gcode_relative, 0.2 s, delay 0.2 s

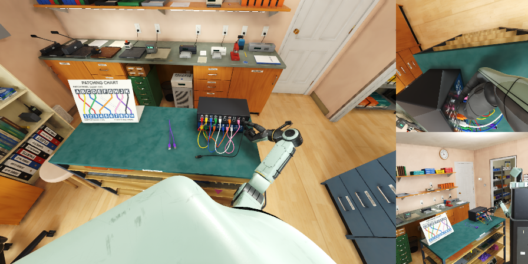R 597 374 989, -17 99 1, -4 0 -100, 0, tips 22 44 149, 21 70 150, 8 54 76, -13 52 67. Base. Head 59 52. Camera 69 64 1606, 32 53 -79, 86 -51 0

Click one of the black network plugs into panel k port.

G91 G1 X1.4 Y2.7 Z1.0 A0.0 B0.0 C0.0 S0.1
